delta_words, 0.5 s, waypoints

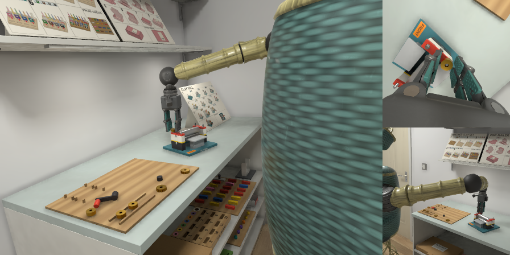R -103 279 1157, -1 100 0, -95 0 33, 31. Base. Camera 395, -2 24 97, 100 7 0

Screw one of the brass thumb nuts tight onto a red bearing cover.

R right 0 ccw 33 close 19 B500500500
